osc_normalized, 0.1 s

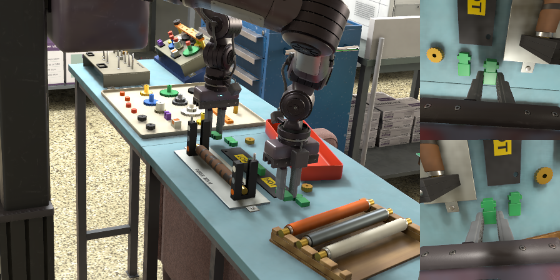R 428 -194 39, -1 0 -100, 100 -1 -1, 21. L 428 186 37, 0 0 -100, -100 0 0, 21. Base. Camera -332 -1357 706, 41 83 -37, 91 -41 6

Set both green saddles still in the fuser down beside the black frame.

[-0.004, 0.003, -0.038, 0.000, 0.000, 0.000, 0.79, -0.002, 0.000, -0.037, 0.000, 0.000, 0.000, 0.79, 0.000, 0.000, 0.000]
